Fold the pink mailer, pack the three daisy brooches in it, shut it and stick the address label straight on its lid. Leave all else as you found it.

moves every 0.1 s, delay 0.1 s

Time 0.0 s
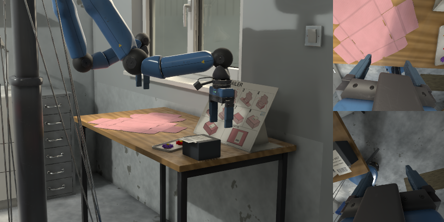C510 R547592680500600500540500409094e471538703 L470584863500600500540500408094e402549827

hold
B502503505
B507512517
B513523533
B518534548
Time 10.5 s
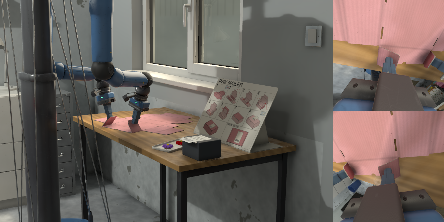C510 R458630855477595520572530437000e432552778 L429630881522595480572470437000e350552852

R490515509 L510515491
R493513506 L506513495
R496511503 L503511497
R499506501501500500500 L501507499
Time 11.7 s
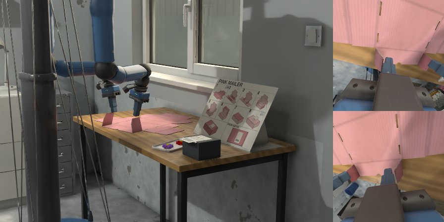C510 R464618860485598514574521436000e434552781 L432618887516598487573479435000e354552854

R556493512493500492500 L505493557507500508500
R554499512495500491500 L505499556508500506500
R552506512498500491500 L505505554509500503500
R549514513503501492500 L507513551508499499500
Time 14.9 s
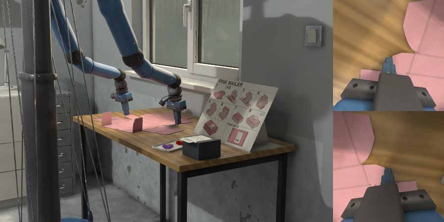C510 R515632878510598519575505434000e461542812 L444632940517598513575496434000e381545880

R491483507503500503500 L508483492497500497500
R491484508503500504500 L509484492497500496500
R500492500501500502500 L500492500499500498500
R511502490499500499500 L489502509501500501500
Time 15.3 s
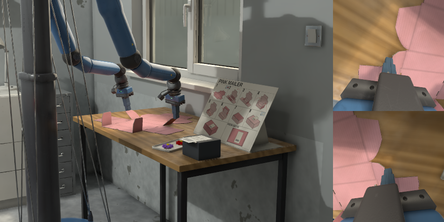C510 R512626880507597521575509434000e459543810 L446626938520597510575491434000e380546879

R514512487498500497500 L486511513502500503500
R512519489498500497500 L488518511502500503500
R506520495498500498500 L494519506502500502500
R500516501 L500517499501500500500
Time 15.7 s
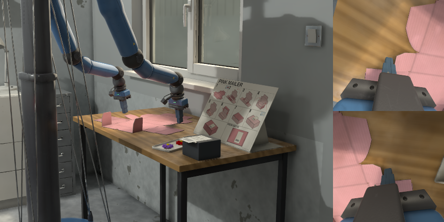C510 R518633875511598518575504434000e462542811 L441633943516598513575496434000e381545881

R493508506503500502500 L507509494498500497500
R488500510506500505500 L511501490495500494500
R488491509507500508500 L511491490493500493500
R490483508507499509500 L509483490493500492500
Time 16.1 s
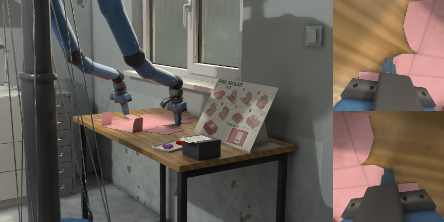C510 R514634879504597525574513434000e463542812 L445634940523597508574487434000e381544882

R488482510508499509500 L512481488492500491500
R485484512508500509500 L514484486492500491500
R483487513506500507500 L515488485493500493500
R484489515504500504500 L516489486496500496500
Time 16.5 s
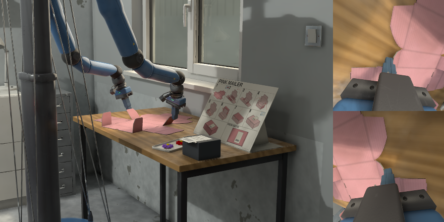C510 R509626883493594534572529437000e461543809 L450626935535594498572472437000e379546880

R483492516 L518491485
R481495517 L520495482
R479500518499500500500 L520501481
R478507519 L521507481
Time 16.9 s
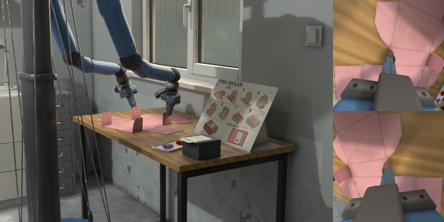C510 R502624890492593536572530437000e459544810 L457624928536593497572470437000e380546878

R480513517501500501500 L519513483
R483517515 L517517485499501499500
R487517512 L514517488
R490515509 L510515491
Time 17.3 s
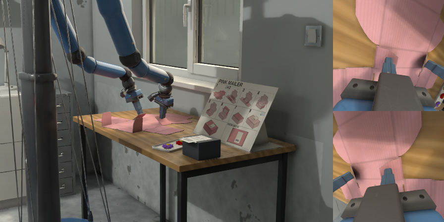C510 R493630897491593536572531437000e458542815 L466630921536593496571469437000e385544878

R494513506 L506513494
R496511503 L502511497
R499506501 L501506499
R499503500 L501504499
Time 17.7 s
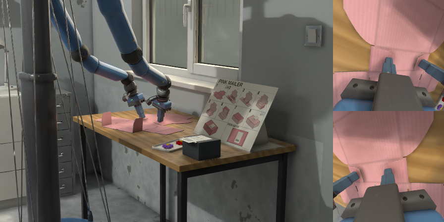C510 R491634899492593536572531437000e460538821 L468634920537593496571469437000e390542881

R499492500499500500500 L501493499500500501500
R499478500 L500479499501500502500
R502464495498500498500 L495464501502500503500
R505457486496500495500 L487457503504500504500
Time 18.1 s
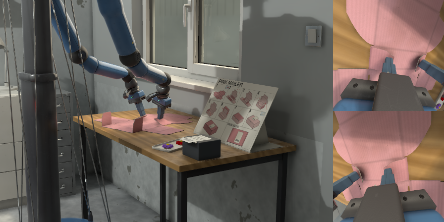C510 R492626899493594534572529437000e456543815 L467626920534594497572473436000e386545877

R512464472493500492500 L471465509507500507500
R520476459491500490500 L457477516509500510500
R525488452490500491500 L450488519508500511500
R525497451490500493500 L448496519505500511500
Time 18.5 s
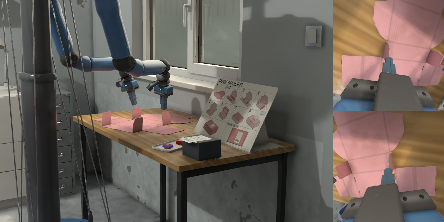C510 R498615885504597525575514435000e451546807 L454615924524597507574487434000e378548872

R522507451491500497500 L448507516501500509500
R519516451492500501500 L449516513498500507500
R517521451493500503500 L450521511496500506500
R516522453494500504500 L452523510495500506500
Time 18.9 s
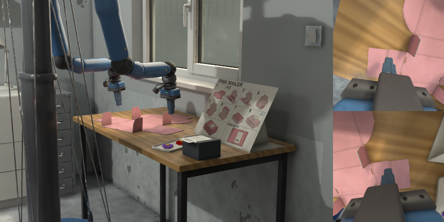C510 R508620862505599512575504434000e450549798 L429620931511599506575496434000e369550869

R515523455494500505500 L454523509495500505500
R514522458495500505500 L457521509496500505500
R511517466496500503500 L464517507496500504500
R508513474496500502500 L473513505497500503500
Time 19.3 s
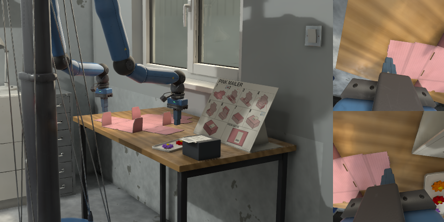C510 R513629845499600506575505434000e453549795 L412629935505600500575496434000e366550870

R504507486 L485507503499500502500
R502501496
hold
hold
hold
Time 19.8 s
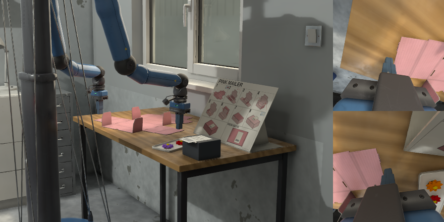C510 R515632840498600503575504434000e454549795 L407631936503600498575497434000e365550871

hold
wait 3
R500506500 L500506499
R499512501 L501512498
R499514501 L502514498
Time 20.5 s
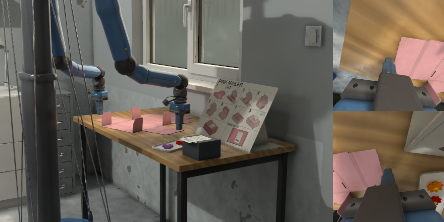C510 R515633840498600503575504434000e454549795 L407633935503600498575497434000e366550871

R498514502 L503513498
R494509505 L506509496
R491502507 L508503493
R493498506 L507498493
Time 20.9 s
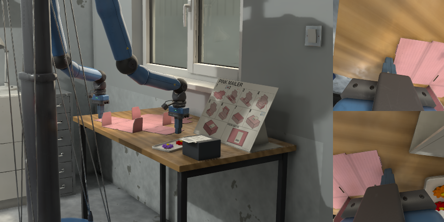C510 R513638842498600502575503434000e456548797 L408637934503600498575497434000e367550872

R496494503 L504495496
R497491503501500502500 L504491497499500499500
R496490503502500503500 L504489496498500498500
R495489503503500503500 L504488496497500497500
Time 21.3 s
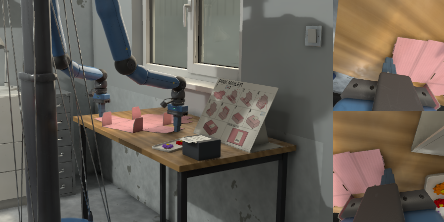C510 R513634843497600503575504434000e454549796 L410634933503600498575497434000e366550871

R493488504 L504488495
R492487506502500503500 L506487493497501498500
R491486507502500503500 L508486491497501497500
R490488508503500503500 L509488491497500497500
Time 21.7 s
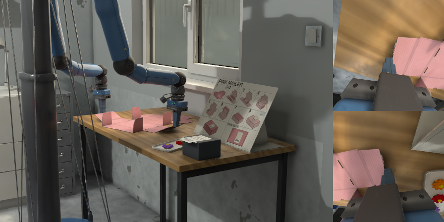C510 R511629844495600505575507434000e453549795 L411629932505600496575494434000e366550870

R489490508503500503500 L509491491497500497500
R490493508502500503500 L508493491
R492495506502499503500 L507495492497500498500
R499497499502500503500 L500497499497500497500
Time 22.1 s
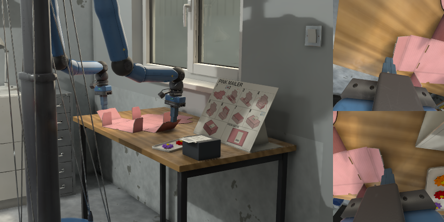C510 R508624847493599507574510434000e451549794 L414624929508600494575490434000e365551868

R508499492502500503500 L491499507
R515506487 L484506513499500499500
R518514485501500501500 L482514515499500499500
R514520487501500501500 L486520512499500499500
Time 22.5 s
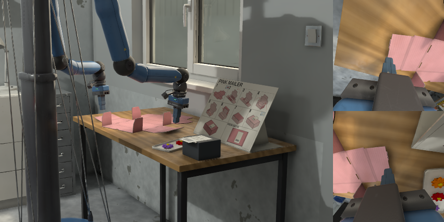C510 R513627842489599510574514435000e455549794 L409627934511599491574486434000e365550871

R508521492501500501500 L492521507499500499500
R503513496 L496513503
hold
hold
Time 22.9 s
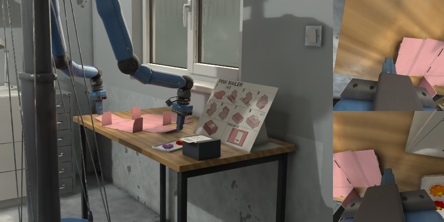C510 R515633840488599510574516435000e458548795 L407632936511599490574485435000e365550874

hold
R500500500
hold
R500505501 L502505500
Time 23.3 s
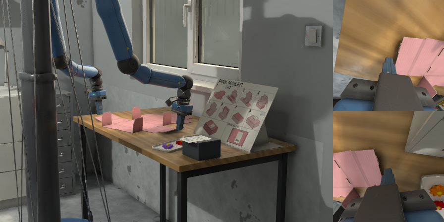C510 R515632840488599510574516435000e458548795 L406632935511599490574485435000e365550873

R499512502498500498500 L504512500502500502500
R496513505 L506513497
R491507509501500501500 L510507492499500499500
R489497510504500504500 L511497491496500496500
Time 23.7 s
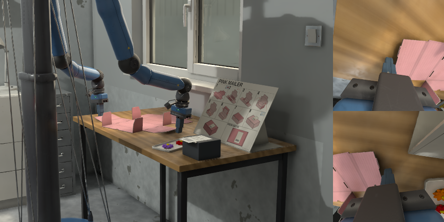C510 R514637842490599509574514434000e458547796 L409637935510599491574487434000e367550874

R490487508506500506500 L510486491494500493500
R489481509508500508500 L510481490493500491500
R485481511508500509500 L513481487492500491500
R483484513507500508500 L515484485493500492500
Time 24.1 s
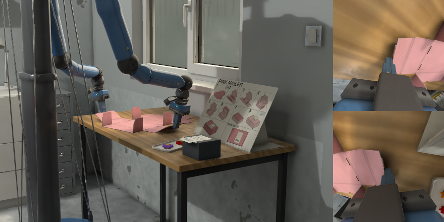C510 R510630846481596518572526436000e457548795 L413630931520597483572474436000e366550874

R482488515505500507500 L517488484494500494500
R483491515503500505500 L516491485496500496500
R484495513502500503500 L515495486498500498500
R488503510501500501500 L511503489
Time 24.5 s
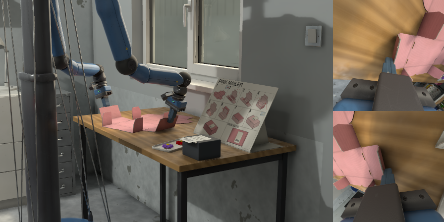C510 R502625852472593524570537439000e455549795 L421625924527593476570464438000e365550871

R494514505499500499500 L505514495501500501500
R499521501496500495500 L500522499504500505500
R502523498491500490500 L498524502508500510500
R502522498488500487500 L498521502511500513500
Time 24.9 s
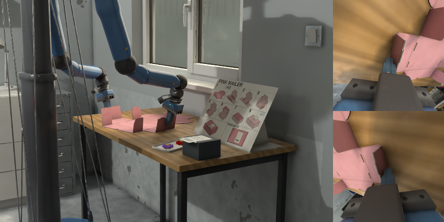C510 R501633853480596518572527436000e454548796 L421633923520596482572474436000e367550871

R500518500488500486500 L500517501513500513500
R497511502490500488500 L503511497511500511500
R493505506494500492500 L507505493507500507500
R492501507 L507501493503500503500
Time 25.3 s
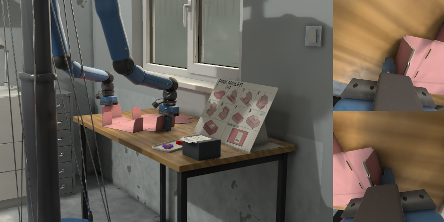C510 R500638854497600504575505434000e451549799 L422637923504600498575496434000e370550870

R495497505 L506498494499500500500
R498493503501500502500 L504493497498500498500
R497490502503500504500 L504490498497500496500
R496488502504500504500 L503489497496500496500
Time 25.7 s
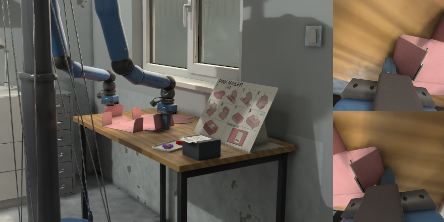C510 R499636855496600504575506434000e450549798 L424636922504600497575495434000e369550869

R496488503504500504500 L504488496496500496500
R495488505503500504500 L504487495497500496500
R494488505503500504500 L505488494497500496500
R493488507503500504500 L507488493496500497500
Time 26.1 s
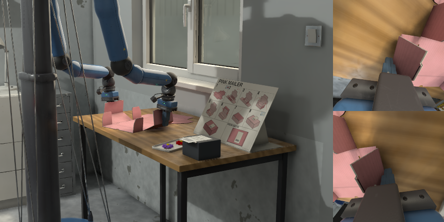C510 R498630856490599509574513435000e450549797 L425630920510599492574487434000e368551868

R491488508503500503500 L510488492496500496500
R488488511504500503500 L512489490497500496500
R486490512504500504500 L514490488497500496500
R485493513503500505500 L516492486496500496500
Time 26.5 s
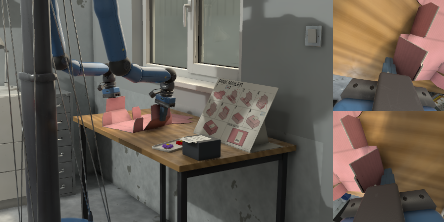C510 R494625860486598514574520435000e448550796 L429625917515598488573481435000e367551867

R485494514503500504500 L516494486496500496500
R485495515503501503500 L516496486
R483498515 L516498485499500499500
R491499507500500500500 L508499493
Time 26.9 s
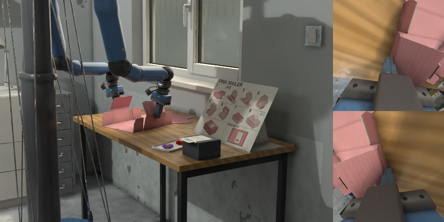C510 R486622867481597517572526436000e447550796 L437623910519597484573475436000e368551866

R507499493 L493498507500500500500
R522498481499500499500 L479497519501500501500
R531497473498500498500 L470497527502500502500
R527495467498500497500 L463495523502500503500
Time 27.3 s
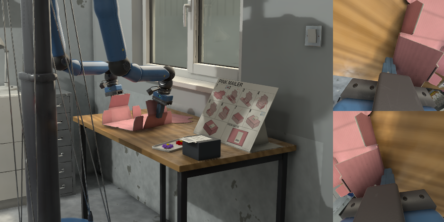C510 R492622861482597516573524436000e448550795 L431622915518597484573476436000e367551866

R515492461497500496500 L459492510503500503500
R496490459496500496500 L460490491504500504500
R477489462496500496500 L465489473504500505500
R465489467496500496500 L473489462504500505500
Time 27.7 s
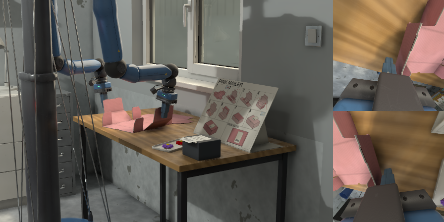C510 R495618845487598512574518435000e443551789 L415618916513599489574483435000e360552861

R460491472496500496500 L483490457504500505500
R456496481497500496500 L500492459504500505500
R453502493497500497500 L521496464503500504500
R454505502 L534499468503500504500
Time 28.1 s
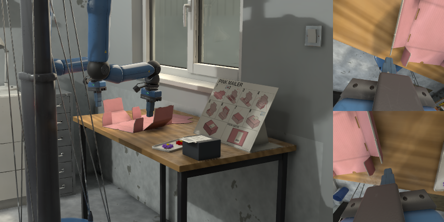C510 R477615835493600507574510434000e427552774 L411614898506600496575492434000e348552848

R455506506498500499500 L539500470503500504500
R460506505498500499500 L542501475502500503540
R468505503 L546502483501500502540
R479503502500500500500 L547504492500500501540
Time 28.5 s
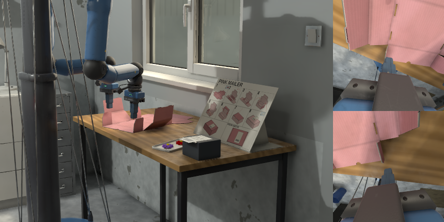C510 R457618837496600504575505434000e425550763 L431615886500600500575500434000e357552856

R491501501 L547506501500500500540
R498500501 L542507506500500500540
L533505506500501500540
L521503504500500499540
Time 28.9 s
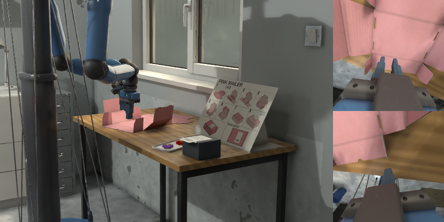C510 R455619837496600504575505434000e426550761 L449618887499600501575501433036e374550861

L508500502500500499540
L501499500500500499540
L499499499500500499529
hold
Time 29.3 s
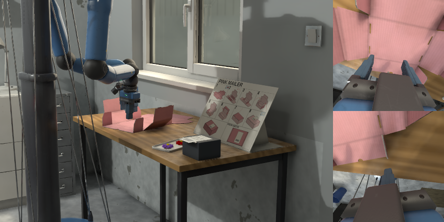C510 R454618837496600504575506434000e426550762 L451618887500600501575500434094e375550862

hold
L501512501
L501524501
L501532500
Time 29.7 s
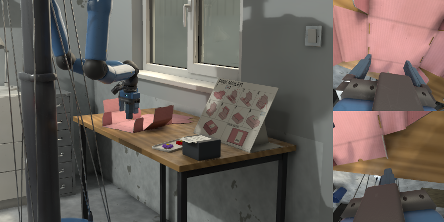C510 R455619837496600504575506434000e426550762 L451621887500600501575500434094e375550862

R500501500 L501534500
R501511501 L501530500500500500500
R501521502 L500523500
R501525501 L500515500
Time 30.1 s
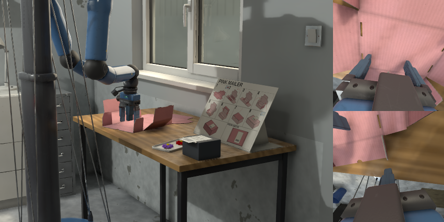C510 R455623837496600504575506434000e426550763 L451636888500600500575500434094e381548864

R502524501 L500508500
R505515505 L499509500
R508504509 L499511501
R508498508 L499513501
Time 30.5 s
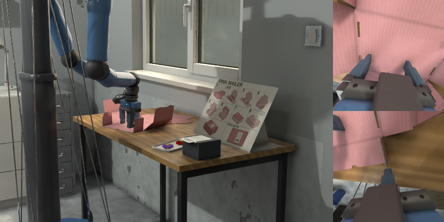C510 R456630839496600504575506434000e428551767 L451637888500600500575500434093e382548864

R506494506 L499514500
R506490507
R508487509
R512485512
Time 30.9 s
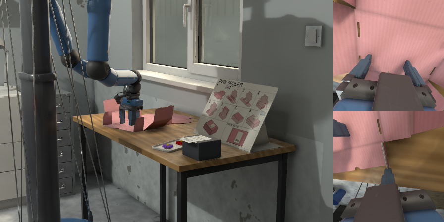C510 R458626841496600504575505434000e428551768 L451637888501600500575500434093e382548864

R515485516
R518486520498500502500
R520489523495499504500
R521494524494499505500
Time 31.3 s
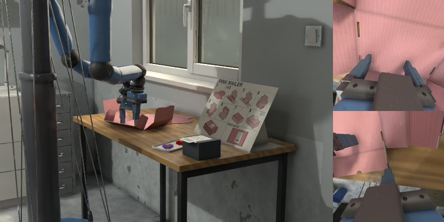C510 R463620846493600501575505434000e430552774 L452637888501600501575500434094e382548864

R521498523494500505500
R520502522495500505500
R519506519495500504500
R514508515497500503500
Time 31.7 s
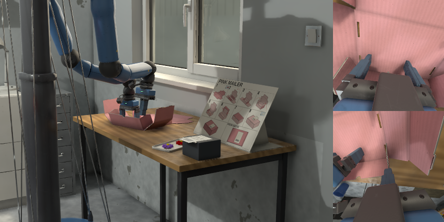C510 R471618855486599493575506434000e439552789 L452637888501600501575500434094e382548864

R510509510
R507509507
R506508506 L498512500
L498503500
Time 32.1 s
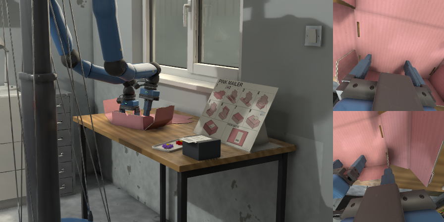C510 R474619859485598491575506434000e443550797 L452637888501600500575500434094e382548864

L498491500
R501505500 L499474500
L501460500
L497456497
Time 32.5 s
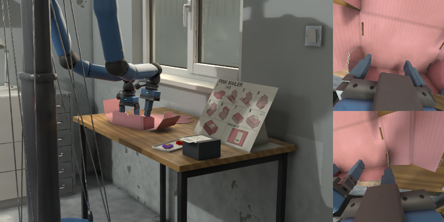C510 R475620860484598491574506434000e444550797 L451629888500600501575500434094e379549863

L493459493
L487475485
L483493480
L486507484
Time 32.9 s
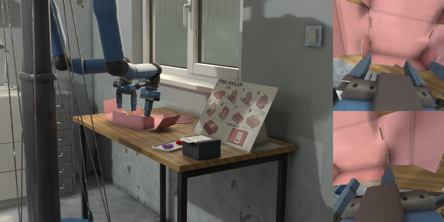C510 R475620860484598491575506434000e444550797 L446615881500600501575500434094e369551859

L493514493
L498514498
L500509500
L501509500
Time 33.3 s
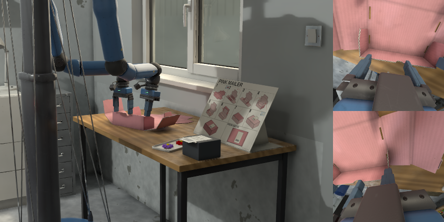C510 R475620860485598491575506434000e444550798 L444619879501600501575500434093e367551858

L501512500
hold
hold
hold
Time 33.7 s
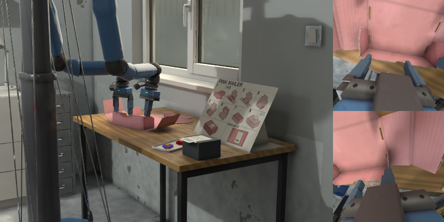C510 R475620860485599491575505434000e444550798 L444619879501600501575500434093e368551858

R500493500
R503483503500500500500
R514482515504500496500
R524488526508500492500
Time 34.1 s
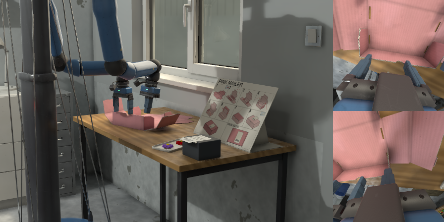C510 R477614862488599494575505434000e444550798 L444619879501600501575500434093e368551858

R531495533510500490500
R534500536511500489500 L500512500
R535501538511500488500
R534501538511500487500
